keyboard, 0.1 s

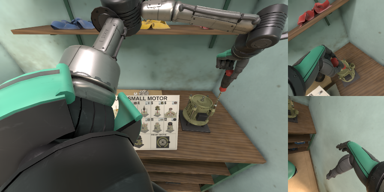R 420 106 -261, 0 100 0, 76 0 66, 96, tips 15 -12 123, 21 106 124, 4 106 125, -13 107 122, -28 104 102. L 343 201 373, 24 97 7, -22 13 -97, 14, tips 14 -26 124, 15 -66 125, 7 -45 63, -10 -43 56, -22 -42 51. Base. Head 57 39. Camera 586, 0 63 78, 100 1 0

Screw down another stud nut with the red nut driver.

L> i1 e11 j1 x14
